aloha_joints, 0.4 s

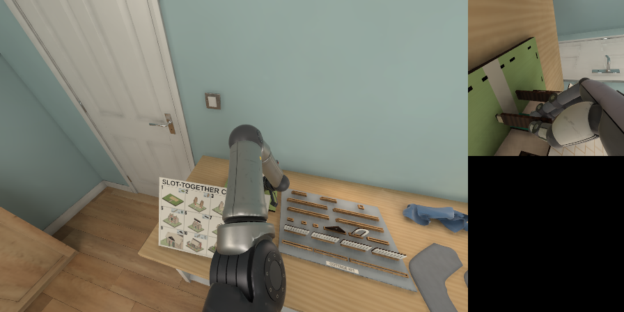R joints -39 116 100 101 -65 69 -12, 108 -606 78, 4 -51 -86, 100 0 5, 0, tips 13 31 104, 20 43 106, 5 43 105, -8 36 46. Torso joints 830. Base. Head -75 40. Camera 72 -85 712, 20 -74 -64, -96 -27 0
[-0.685, 2.020, 1.748, 1.758, -1.129, 1.203, -0.218, 0.00, 0.013, 0.031, 0.104, 0.020, 0.043, 0.106, 0.005, 0.043, 0.105, -0.008, 0.036, 0.046, 0.830, 0.000, 0.000, 0.000, -1.301, 0.698]

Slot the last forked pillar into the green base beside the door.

[-0.684, 2.014, 1.754, 1.744, -1.130, 1.193, -0.214, 0.01, 0.016, 0.045, 0.098, 0.018, 0.036, 0.103, 0.004, 0.037, 0.102, -0.008, 0.036, 0.046, 0.830, 0.000, 0.000, 0.000, -1.299, 0.699]
